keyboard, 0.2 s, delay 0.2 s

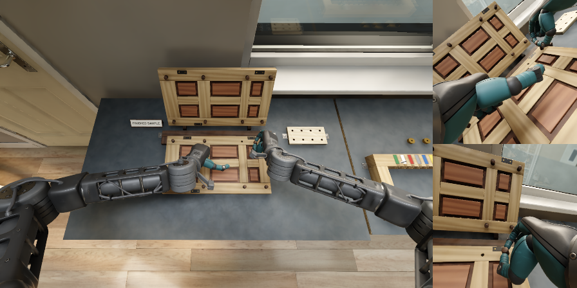R 158 707 278, -32 93 19, 39 -6 92, 3, tips 18 33 106, 18 58 107, 7 44 68, -10 41 60. L -49 700 200, 0 100 0, -29 0 -96, 0, tips 109 -41 66, 20 -42 64, 5 -40 64, -10 -38 58. Base. Head 0 69. Camera 785, 0 93 36, 100 0 0

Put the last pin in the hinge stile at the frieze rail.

R> a16 w9 i3 e5 j6 x1
